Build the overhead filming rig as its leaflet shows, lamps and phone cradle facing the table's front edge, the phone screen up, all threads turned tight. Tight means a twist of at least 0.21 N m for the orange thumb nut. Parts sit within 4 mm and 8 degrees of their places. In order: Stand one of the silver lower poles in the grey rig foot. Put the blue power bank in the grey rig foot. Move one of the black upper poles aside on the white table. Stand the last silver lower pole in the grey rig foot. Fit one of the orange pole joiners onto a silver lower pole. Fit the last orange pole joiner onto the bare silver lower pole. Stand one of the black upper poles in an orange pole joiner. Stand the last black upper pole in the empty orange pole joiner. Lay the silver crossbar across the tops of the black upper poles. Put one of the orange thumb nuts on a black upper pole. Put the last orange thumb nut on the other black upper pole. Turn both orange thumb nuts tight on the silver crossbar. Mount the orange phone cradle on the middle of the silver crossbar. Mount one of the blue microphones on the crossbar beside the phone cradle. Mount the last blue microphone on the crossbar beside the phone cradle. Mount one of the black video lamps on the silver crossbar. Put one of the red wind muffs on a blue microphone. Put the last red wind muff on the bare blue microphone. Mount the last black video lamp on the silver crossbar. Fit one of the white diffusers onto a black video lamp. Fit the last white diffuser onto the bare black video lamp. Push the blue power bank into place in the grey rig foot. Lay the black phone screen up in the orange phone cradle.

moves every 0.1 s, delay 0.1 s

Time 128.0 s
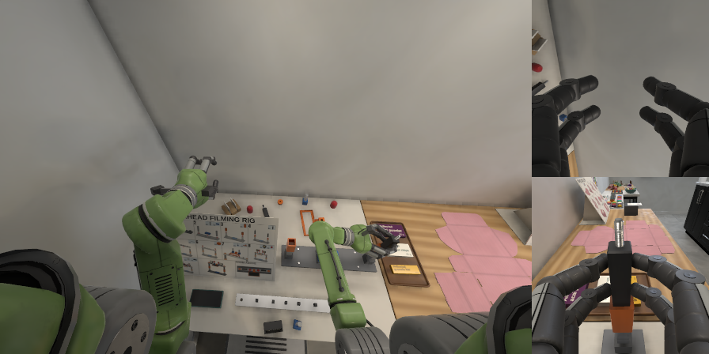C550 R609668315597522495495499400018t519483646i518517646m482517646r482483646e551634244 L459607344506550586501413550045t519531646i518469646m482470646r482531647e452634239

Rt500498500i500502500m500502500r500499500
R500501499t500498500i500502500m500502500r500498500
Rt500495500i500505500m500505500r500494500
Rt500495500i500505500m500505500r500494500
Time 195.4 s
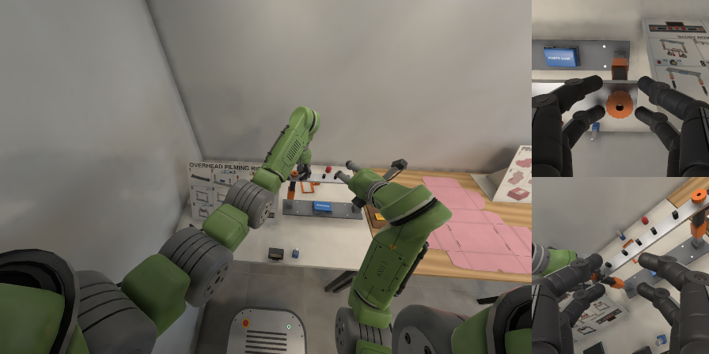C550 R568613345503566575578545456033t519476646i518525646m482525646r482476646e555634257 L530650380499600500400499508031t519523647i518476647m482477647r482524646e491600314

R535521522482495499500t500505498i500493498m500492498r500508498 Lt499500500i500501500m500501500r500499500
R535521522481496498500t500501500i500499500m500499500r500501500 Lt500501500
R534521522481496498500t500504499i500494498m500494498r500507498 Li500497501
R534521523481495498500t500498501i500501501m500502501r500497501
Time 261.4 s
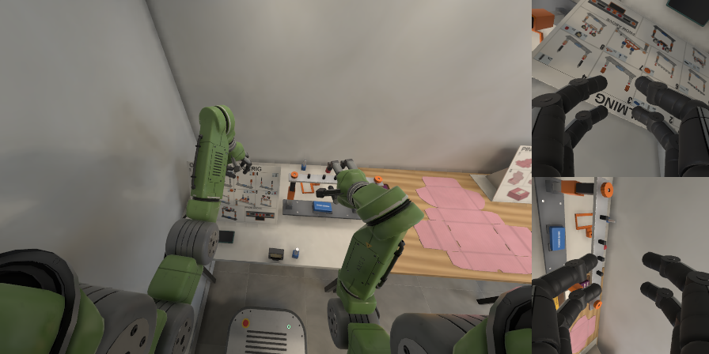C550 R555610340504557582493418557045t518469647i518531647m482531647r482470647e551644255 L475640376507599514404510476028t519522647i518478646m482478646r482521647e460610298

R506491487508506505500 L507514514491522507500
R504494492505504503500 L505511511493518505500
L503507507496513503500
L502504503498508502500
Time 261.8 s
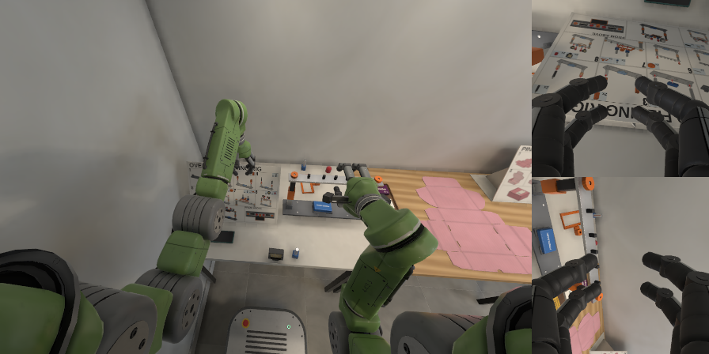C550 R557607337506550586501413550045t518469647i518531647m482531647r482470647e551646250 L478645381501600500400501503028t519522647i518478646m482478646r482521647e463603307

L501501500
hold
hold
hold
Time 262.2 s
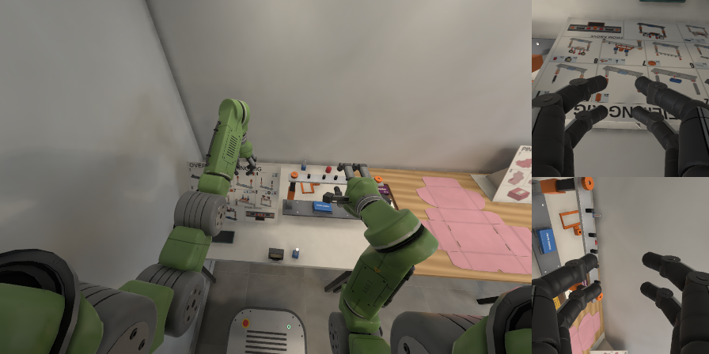C550 R557607337506550586501413550045t518469647i518531647m482531647r482470647e551646251 L478645381500600500400500506028t519522647i518478646m482478646r482521647e463602308

hold
hold
L499500500
R499499499
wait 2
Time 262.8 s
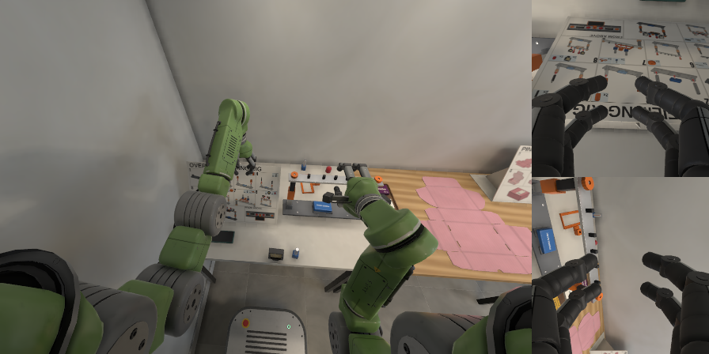C550 R557607337506550586501414550045t518469647i518531647m482531647r482470647e551646251 L478645381500600500400500506028t519522647i518478646m482478646r482521647e463602308

hold
Re500499496 B501501497
B506504489
R499500499 B513507477
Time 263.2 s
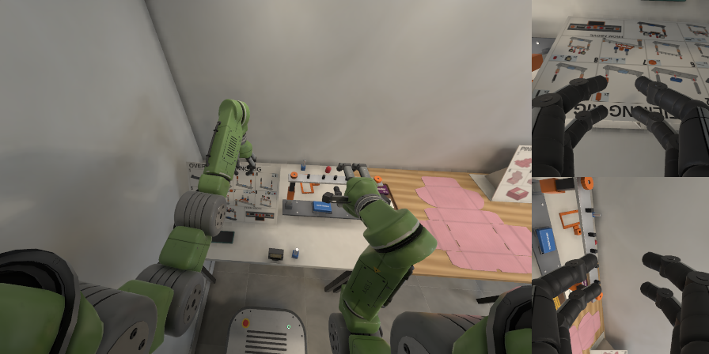C550 R557608337506550586501413550045t518469647i518531647m482531647r482470647e551646251 L478646382500600500400500505028t519522647i518478646m482478646r482521647e463603309

B519511464
B525515453
B531518443
B536519435
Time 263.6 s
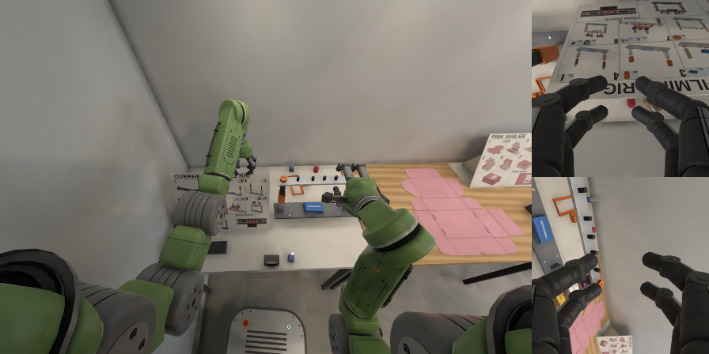C550 R557608338506550586501413550045t518469647i518531647m482531647r482470647e551646250 L478646382500600500400500505028t519522647i518478646m482478646r482521647e462603307

B539521429
B541522425
B542522423
B542522423
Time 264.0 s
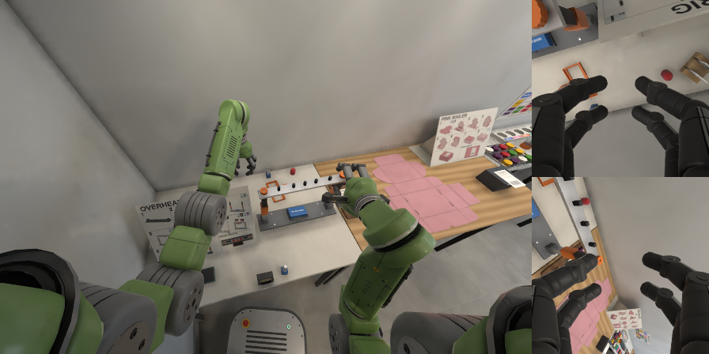C550 R557608337506550586501414550045t518469647i518531647m482531647r482470647e552646249 L478646382501600500400501506028t519522647i518478646m482478646r482521647e463603305

B540522426
B538520430
B535519435
B531517444
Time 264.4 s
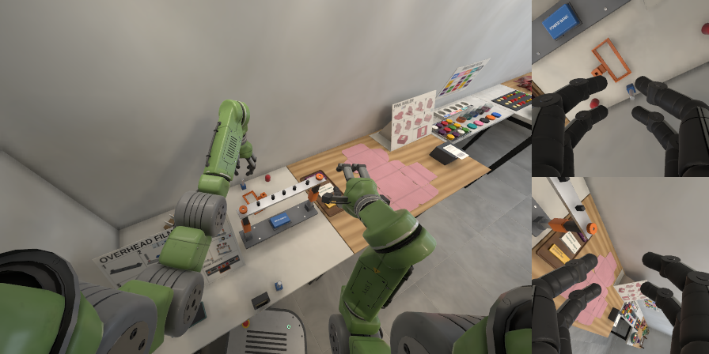C550 R557608337506550586501414550045t518469647i518531647m482531647r482470647e552646248 L478646381501600500400501506028t519522647i518478646m482478646r482521647e463603305

B526514453
B519511464
B512508476
B506504489
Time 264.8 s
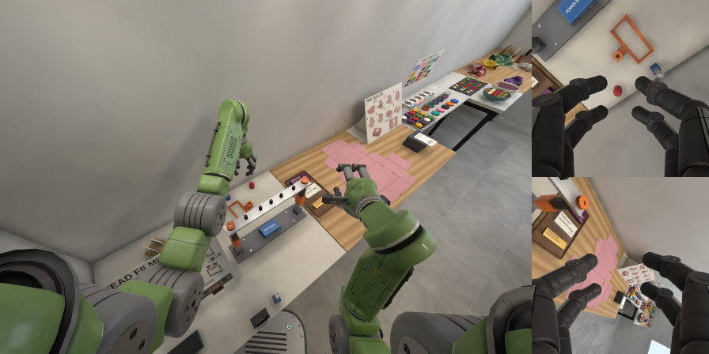C551 R557608336506550586501414550045t518469647i518531647m482531647r482470647e551646248 L478646380500600500400500506028t519522647i518478646m482478646r482521647e463603306

hold
hold
hold
hold
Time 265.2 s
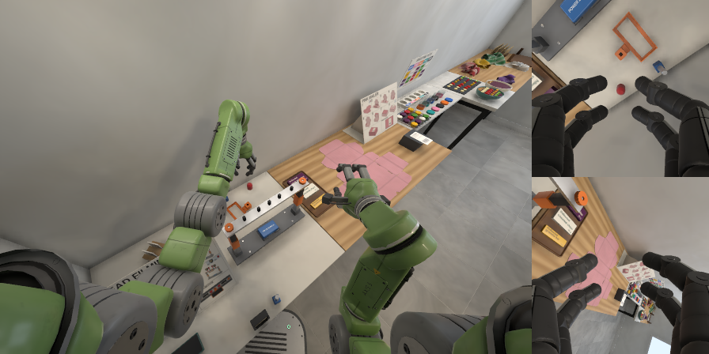C550 R557608337506550586501413550045t518469647i518531647m482531647r482470647e551646250 L478646381500600500400500506028t519522647i518478646m482478646r482521647e463603308

hold
hold
hold
hold
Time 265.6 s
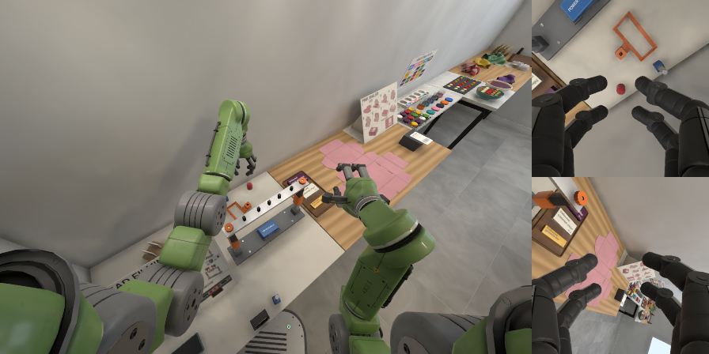C550 R557608337506550586501414550045t518469647i518531647m482531647r482470647e551646249 L478646381500600500400500505028t519522647i518478646m482478646r482521647e463603308

hold
L500510498
L500524499
L499538499
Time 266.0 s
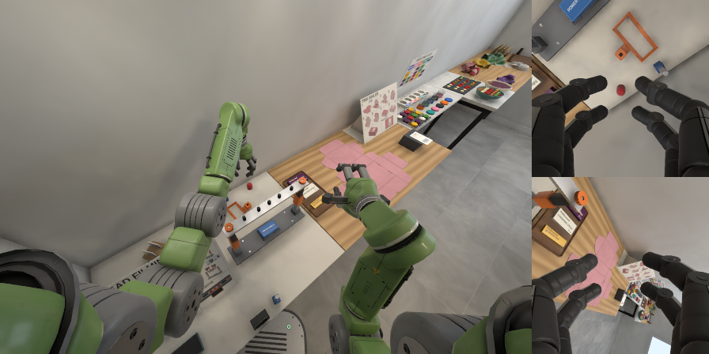C550 R557608337506550586501413550045t518469647i518531647m482531647r482470647e551646250 L478649381500600500400500506028t519522647i518478646m482478646r482521647e463604308

L499546499
L499550499
L500549499
L500549498
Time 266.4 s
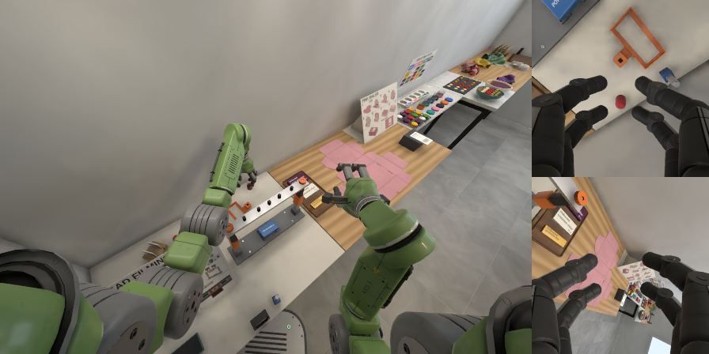C550 R557608337506550586501414550045t518469647i518531647m482531647r482470647e551646249 L478672381500600499400500506028t519522647i518478646m482478646r482521647e463617306

L500549498
L499549499
L500549499
L500542499
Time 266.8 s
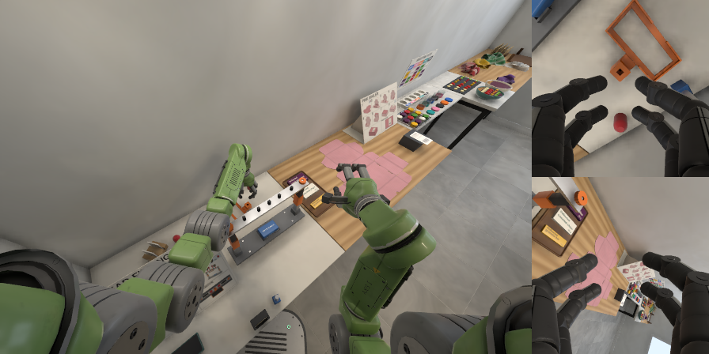C550 R557608337506550586501414550045t518469647i518531647m482531647r482470647e551646250 L477691381500600499400500506028t519522647i518478646m482478646r482521647e463622306

L499534498
L499522499
L500513499
L500505499
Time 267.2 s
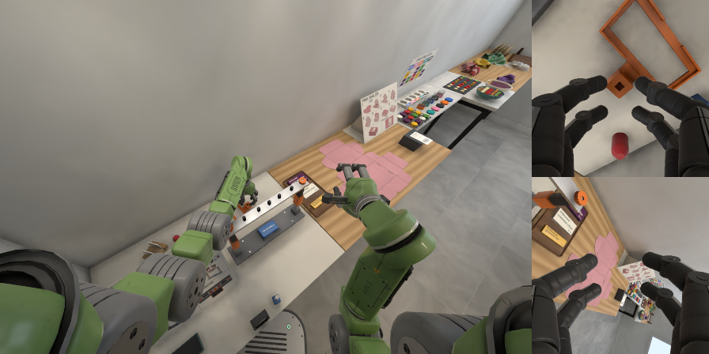C550 R557608337506550586501414550045t518469647i518531647m482531647r482470647e551646249 L478705381500600500400500506028t519522647i518478646m482478646r482521647e463624307

hold
hold
hold
L500507499500499501500
L500516499
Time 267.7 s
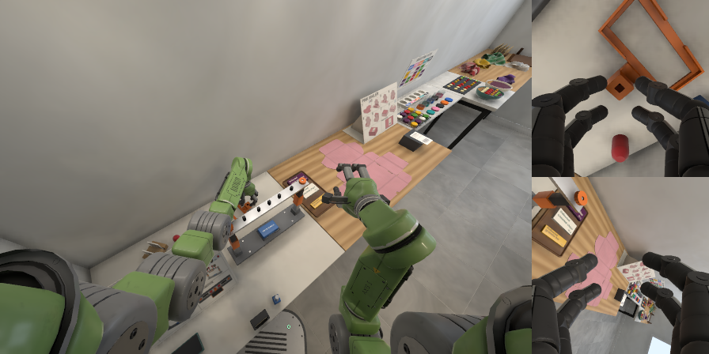C550 R557608337506550586501414550045t518469647i518531647m482531647r482470647e551646250 L477706381500600500400500505028t519522647i518478646m482478646r482521647e463624308

L501519499
L500517500
L500510499
L500503499
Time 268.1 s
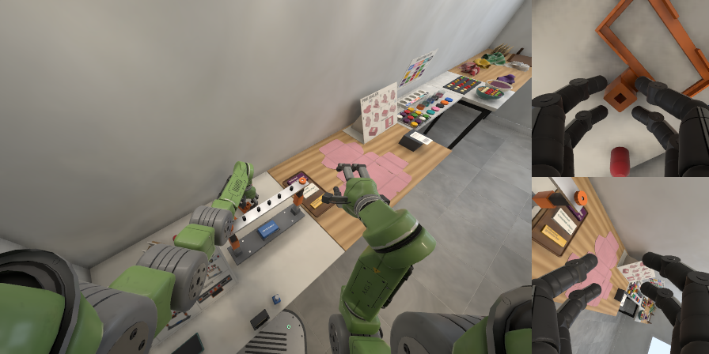C550 R557608337506550586501414550045t518469647i518531647m482531647r482470647e551646249 L478714381499600499400499505028t519522647i518478646m482478646r482521647e464623311

hold
Lt500497500i500502500m500502500r500497500
Lt500491500i500508500m500508500r500491500
Lt500495500i500503500m500503500r500497500
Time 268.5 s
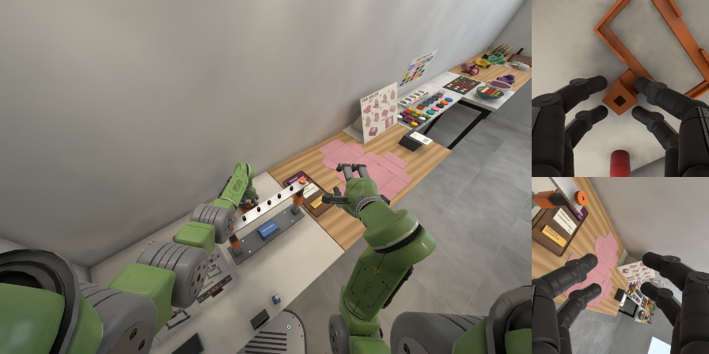C550 R557608337506550586501413550045t518469647i518531647m482531647r482470647e551646250 L478714381499600500400499505027t519522647i518479646m482479646r482521647e464623311

Lt500493498i500511497m500511497r500489496
Lt500485493i500523490m500523490r500478489
Lt500477488i500534481m500534481r500467481
L499498499t500479489i500529483m500529483r500471483
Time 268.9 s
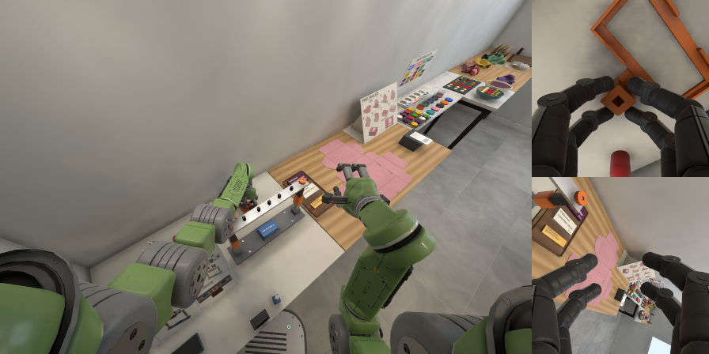C550 R557608337506550586501414550045t518469647i518531647m482531647r482470647e551646250 L478714381499600500400499505007t519512645i518489644m482490644r482510644e464623311

L499491499t500487494i500519490m500519490r500480490
L500485499t499490496i500517492m500516492r500482492
L500482499t499490495
L500483498r500482491
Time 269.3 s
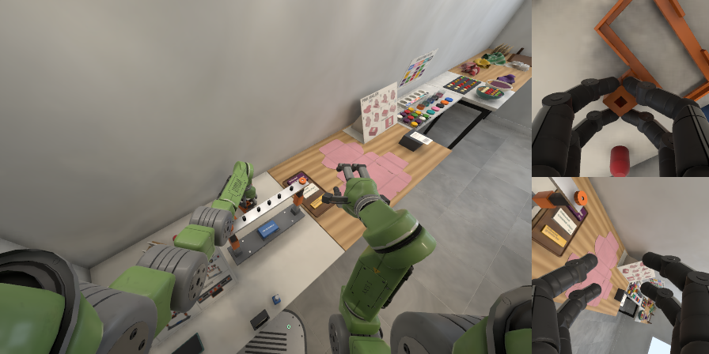C550 R557608337506550586501414550045t518469647i518531647m482531647r482470647e551646249 L478711381500600500400500505002t519509644i518491643m482492643r482508643e464624309

L500489498
hold
L500498500
hold
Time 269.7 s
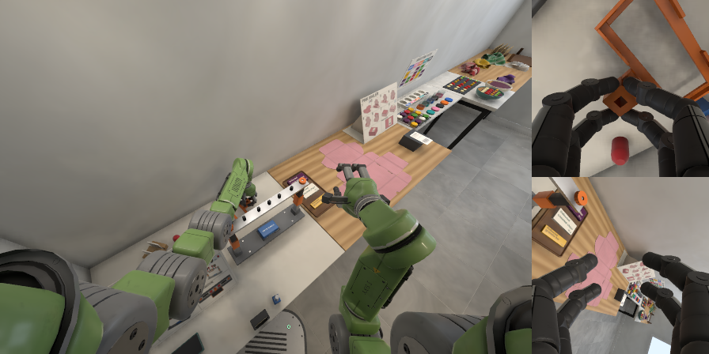C550 R557608337506550586501414550045t518469647i518531647m482531647r482470647e551646250 L478707381499600500400499505003t519510644i518491644m482492643r482508643e464624308

L500497499
L502487499500496500500
L504475501500491500500
L506462502500486500500t499488494i500519490m500519490r500480489
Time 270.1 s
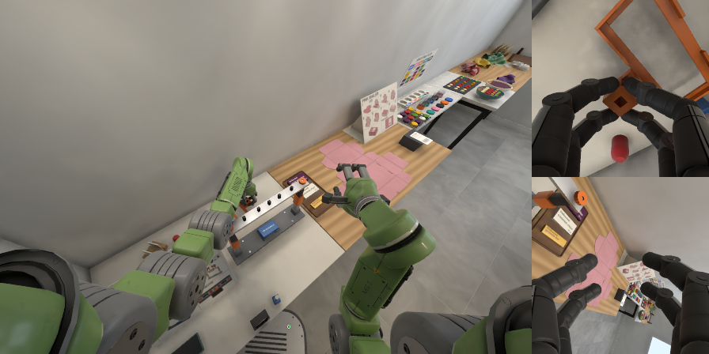C550 R557608337506550586501414550045t518469647i518531647m482531647r482470647e551646249 L478704381500600500400500503003t519510644i518491644m482492643r482508643e464624307

L508453502500482500500t499487493i500521489m500520489r500478488
L510448503500481500500t499484492i500524487m500523487r500475486
L510448504499481501500t500482490i500527484m500526484r500473483e506480508
Re500499498 L510448504499481501500e506476510
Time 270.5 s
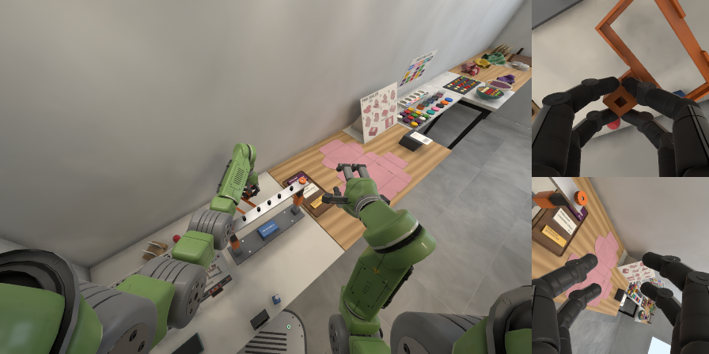C550 R557608337506550586501414550045t518469647i518531647m482531647r482470647e551646250 L482686383500600501402500478002t519509644i518491644m482492643r482508643e465621307

L510447504499481500500e506476510
Re500502504 L509448503499481500500e506475510
L509448503500481500500e506474511
L509451501500481500500e507475509
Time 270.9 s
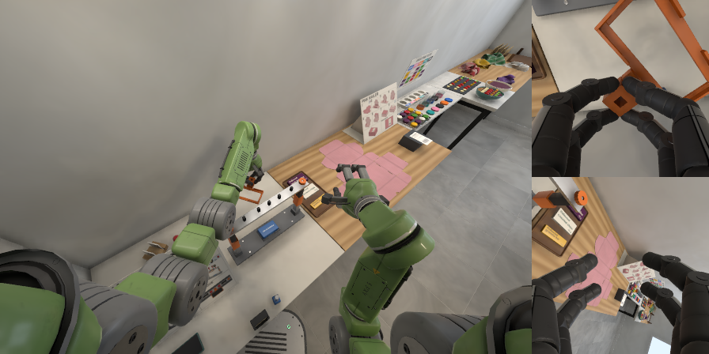C550 R557608337506550586501413550045t518469647i518531647m482531647r482470647e551646249 L486661385499600500414499448002t519509644i518491644m482492643r482508643e468609311

Re500500502 L510453498500481500500e507474507
L511462491499481500500
L511468485499481500500
Re500500502 L512476479500481500500e505485488
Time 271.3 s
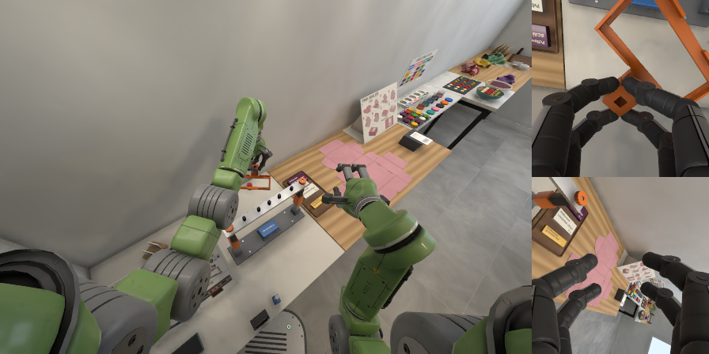C550 R557608337506550586501414550045t518469647i518531647m482531647r482470647e551646249 L491643383499600500433499426002t519509644i518491644m482492643r482508643e471601311

L513484472500481500500e504488480
Re500499497 L513492464499481501500e502493474
Re500500499 L514498459499481500500e501497469
L515504454499481500500e499503464
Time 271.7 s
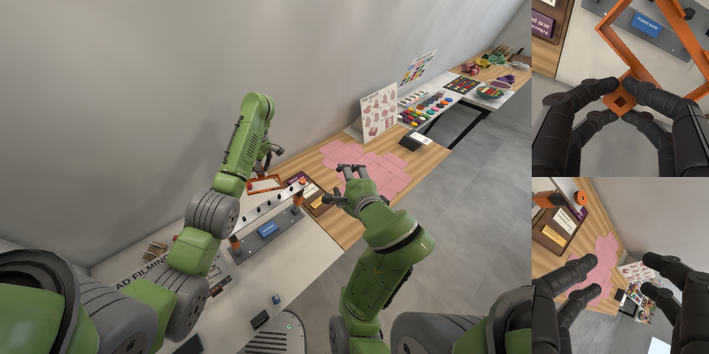C550 R557609337506550586501414550045t518469647i518531647m482531647r482470647e551646249 L496637373499600500453500412002t519509644i518491644m482492643r482508643e472598303

Re500501505 L515507452499482500500e499508464
L512508457499484501500e498511469
L510508465499487500500
L507505476499491500500
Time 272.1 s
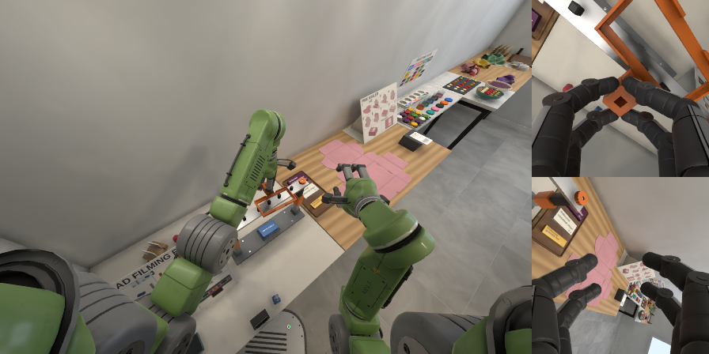C550 R557608337506550586501413550045t518469647i518531647m482531647r482470647e551646250 L503639352499600500481500402002t519509644i518491644m482492643r482508643e471602286

L504503486499495500500t499483491i501527484r501472483
L502502493
hold
hold
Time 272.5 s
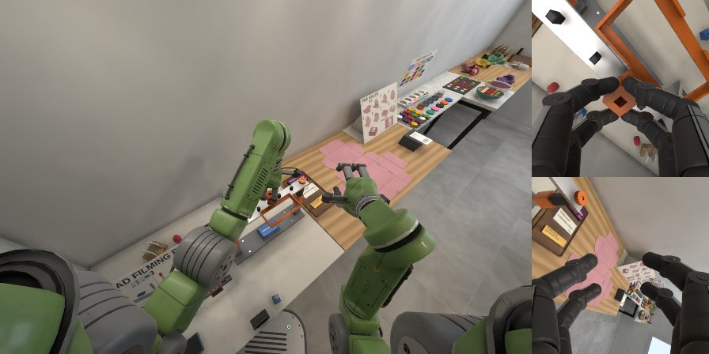C550 R557608337506550586501414550045t518469647i518531647m482531647r482470647e551646250 L505641347499600499488499401002t519509644i518491644m482492643r482508643e470604283

L499499499
hold
L499499499500499500500
L499502499
L497507499501501499500
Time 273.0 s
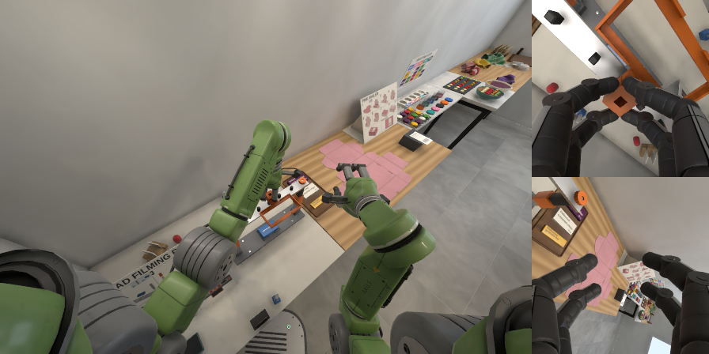C550 R557608337506550586501414550045t518469647i518531647m482531647r482470647e551646250 L505641347499600499488499401002t519509644i518491644m482492643r482508643e470604284

L497509499502501499500
L498508499
L499507499
L499507499
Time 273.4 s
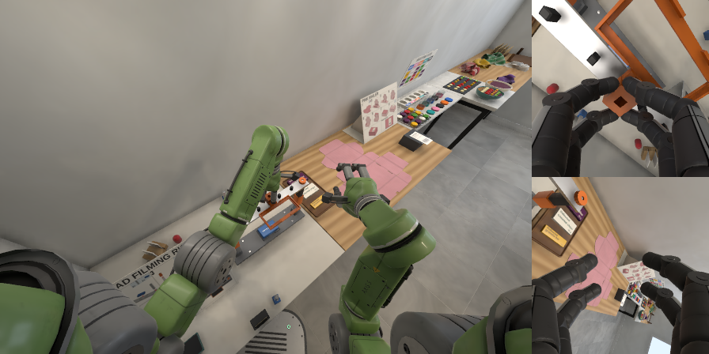C550 R557608337506550586501414550045t518469647i518531647m482531647r482470647e551646250 L504644347500600501488501401002t519509644i518491644m482492643r482508643e470608283

L500505499t499484491i501527484m501526484r501472482
hold
L499500499
hold
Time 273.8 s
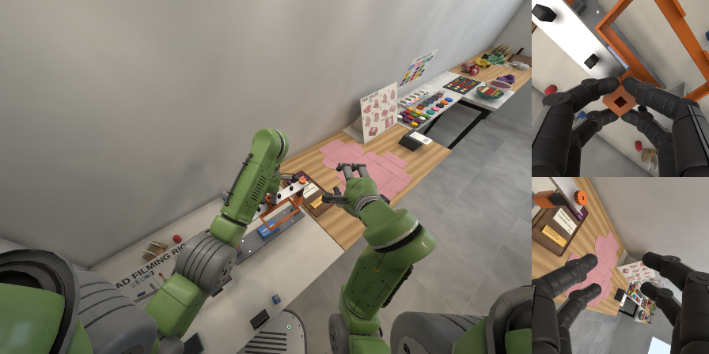C550 R557608337506550586501414550045t518469647i518531647m482531647r482470647e551646250 L504646347500600501488501401002t519509644i518491644m482492643r482508643e470609282

hold
hold
L500504499
L500508499500501500500i501527484m501526484r501472482
L499509499i501527484m501526484r501472482
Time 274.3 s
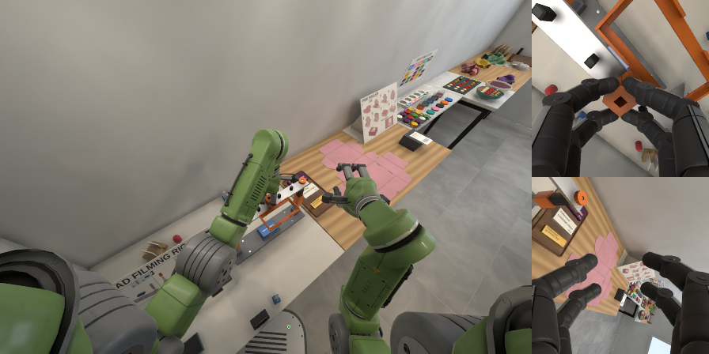C550 R557608337506550586501414550045t518469647i518531647m482531647r482470647e551646250 L504647347500600501488501401002t519509644i518491644m482492643r482508643e470610282

L499507499t499488494i501521489m501520489r501478487
L499505499t500496498i500508497m500507497r500492497
Lt500501500i500499500m500499500r500501500
Lt500501500m500499500
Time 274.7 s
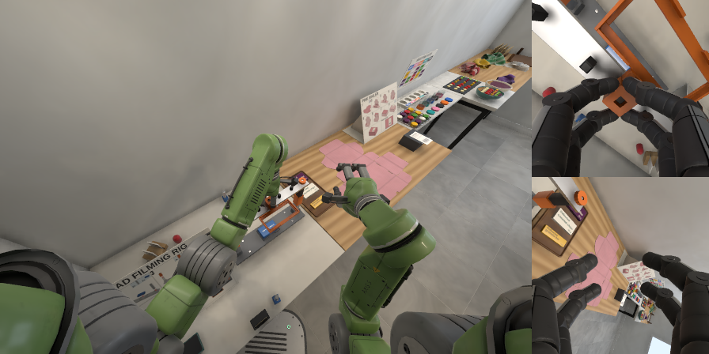C550 R557608337506550586501414550045t518469647i518531647m482531647r482470647e551646250 L504650347500600501487501401005t519510644i518490644m482490644r482509644e469612283

Lt500502500i500498500m500498500r500502500
Lt500502500i500498500m500498500r500502500
Lt500504500i500497500m500497500r500504500
Lt500504500i500497500m500497500
Lt500504501r500503500
Lt500504501i500499500m500499500r500501500
L499498498
L499492499r500499500
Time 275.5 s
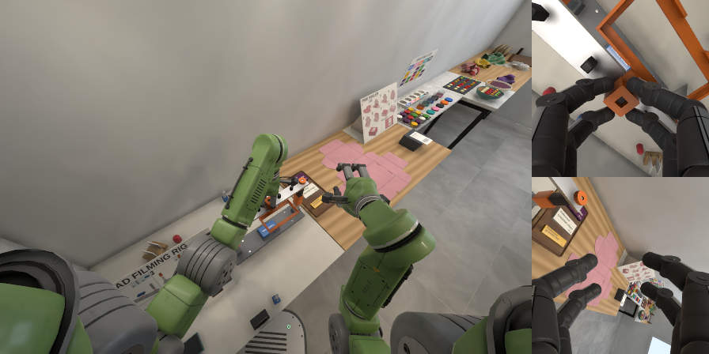C550 R557608337506550586501414550045t518469647i518531647m482531647r482470647e551646250 L504650347500600500487500401012t519514643i518486644m482486644r482514644e469612282

L497484501500501500500t499505502i500496501m500496501r500504501
L490478507501504500500t499507502i500492502m500491502r500509502
L480476514501508501500t500507502i500491502m500490502r500510502
L471480522502512501500t500505501i500492502m500492502r500508502
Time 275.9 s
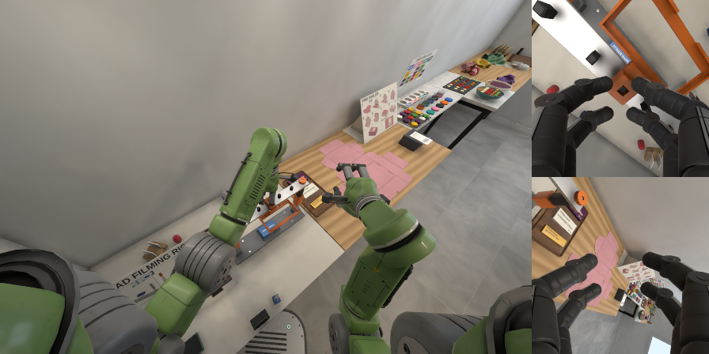C550 R557608337506550586501414550045t518469647i518531647m482531647r482470647e551646250 L501644350500600501483501402024t518521646i518481645m482482645r482518645e468606284

L464487527502515501500t500503501m500495501r500505501e491485513
L463498528502516502500e490492513
L466510526502516502500e491501512
L469523523503516503500t500501500m500499500
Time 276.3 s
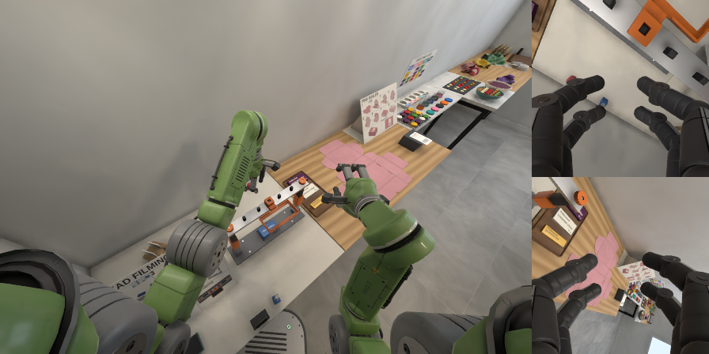C550 R557608337506550586501414550045t518469647i518531647m482531647r482470647e551646249 L487641361498600504461503408033t518525647i518475647m482475646r482525646e464603290

L470532522503516503500
L471537521502516503500
L472538521502516503500
L472539521503516503500
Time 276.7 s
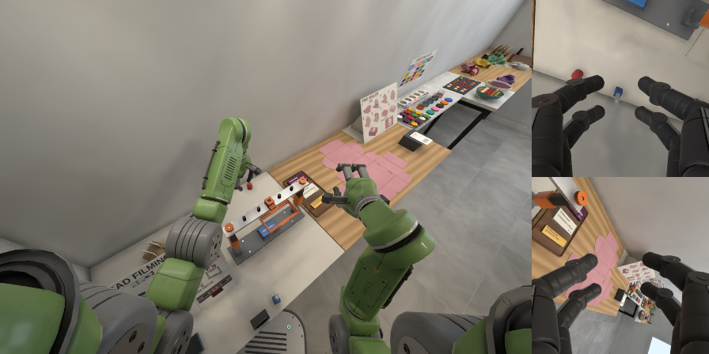C550 R557608337506550586501414550045t518469647i518531647m482531647r482470647e551646250 L474655372495600506440502420034t518526647i518475647m482475646r482525646e461609294

L472539521503516503500
L472539521503516502500
L472539521503515502500
L472539520503515503500e490507512
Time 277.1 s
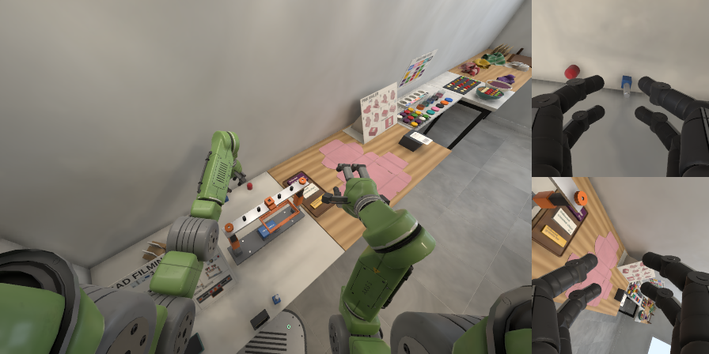C550 R557608337506550586501414550045t518469647i518531647m482531647r482470647e551646249 L461672382494599510423502437034t518526647i518475647m482475646r482525646e457615299

L473538520503516503500
L476533518503514502500
L481527514502511502500
L487518509502508502500
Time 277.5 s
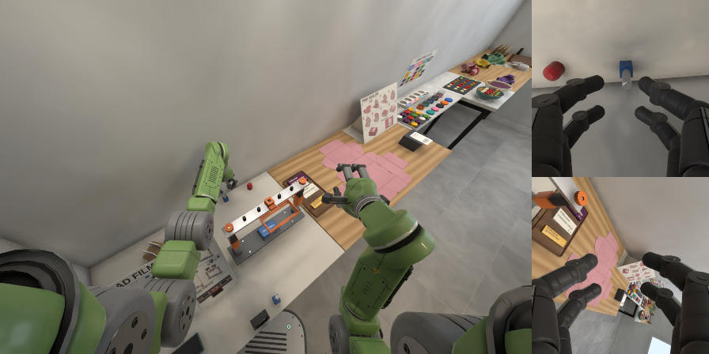C550 R557608337506550586501414550045t518469647i518531647m482531647r482470647e551646249 L451686389493599514412501453034t518526647i518475647m482475646r482525646e453616304

L492510505502505501500
L497505501
hold
hold
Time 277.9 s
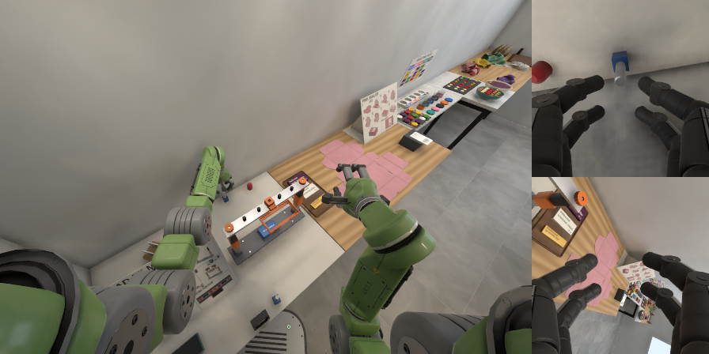C550 R557608337506550586501414550045t518469647i518531647m482531647r482470647e551646249 L447691393493599516408500460034t518526647i518475647m482475646r482525646e452617306

hold
Re500504509 L500508499e500507501
L500516499
L500520498
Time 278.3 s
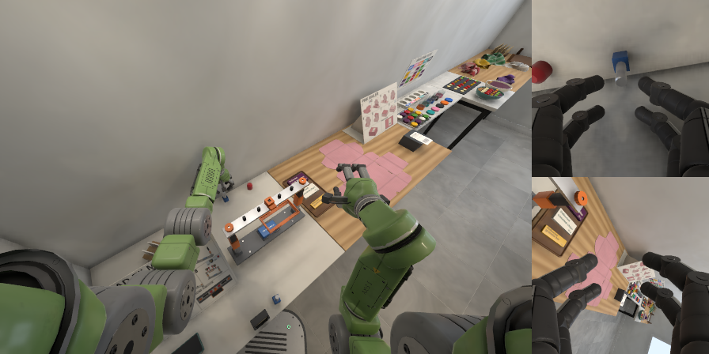C550 R557607337506550586501413550045t518469647i518531647m482531647r482470647e551646252 L447693393493599516408500460034t518526647i518475647m482475646r482525646e452618307

L500519499
L500520498
L501519498
L500519498
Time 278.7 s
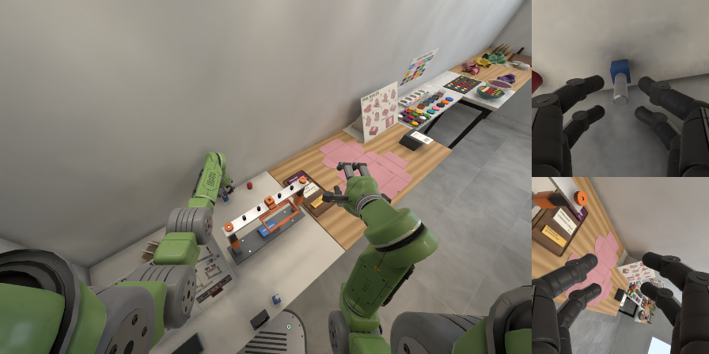C550 R557607337506550586501414550045t518469647i518531647m482531647r482470647e551645251 L447702392493599516408500460034t518526647i518475647m482475646r482525646e452620308

L500519499
L500519499
L500518499
L500511499
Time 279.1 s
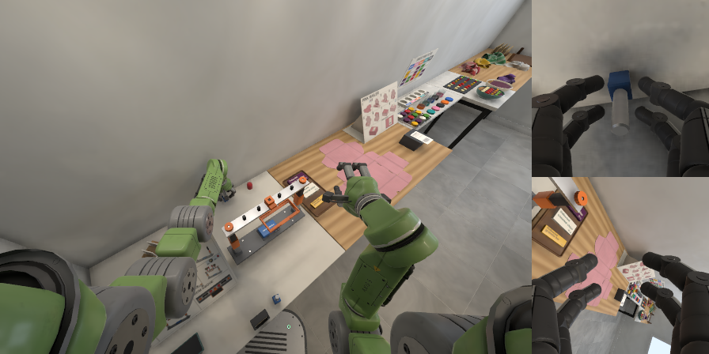C550 R557607337506550586501414550045t518469647i518531647m482531647r482470647e551645251 L447710392493599515408500460034t518526647i518475647m482475646r482525646e452620311

hold
L500499498
Lt500497500i500503500m500503500r500498500
Lt500495500i500505500m500505500r500496500
